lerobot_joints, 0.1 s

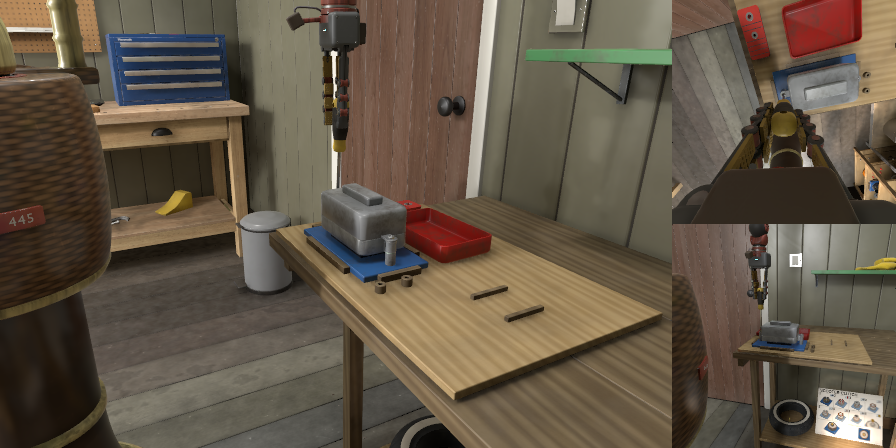R joints -60 24 31 84 1 40 0, 329 526 253, -1 0 -100, 86 -51 -1, 31. Torso joints 396. Base. Camera 956 -169 377, -63 69 -34, 74 67 0
{"j1.pos": -60.2, "j2.pos": 24.3, "j3.pos": 31.3, "j4.pos": 84.3, "j5.pos": 0.7, "j6.pos": 39.9, "j7.pos": 0.4, "grip.pos": 23, "t1.pos": 396.4, "forward.pos": 0.0, "left.pos": 0.0, "turn_left.pos": 0.0}

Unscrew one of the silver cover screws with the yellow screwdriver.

{"j1.pos": -60.2, "j2.pos": 24.3, "j3.pos": 31.3, "j4.pos": 84.3, "j5.pos": 0.5, "j6.pos": 40.2, "j7.pos": 30.0, "grip.pos": 16, "t1.pos": 396.5, "forward.pos": 0.2, "left.pos": -0.1, "turn_left.pos": 0.0}
